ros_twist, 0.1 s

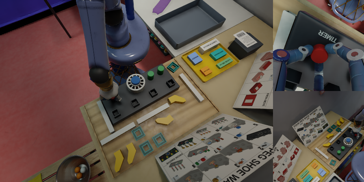R 368 -189 70, -5 -3 -100, 3 100 -3, 24, tips 0 -19 146, 19 10 146, -16 10 146. Base. Camera 670 -166 726, -37 14 -92, 48 87 -6

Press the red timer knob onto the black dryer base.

twist: {linear: {x: 0.000, y: -0.001, z: -0.026}, angular: {x: 0.00, y: 0.00, z: 0.00}}
gripper: {position: 0.009}
thumb: {thumb_x: 0.000, thumb_y: 0.000, thumb_z: 0.000}
index: {index_x: 0.000, index_y: 0.000, index_z: 0.000}
middle: {middle_x: 0.000, middle_y: 0.000, middle_z: 0.000}
cmd_vel: {linear: {x: 0.000, y: 0.000}, angular: {z: 0.00}}
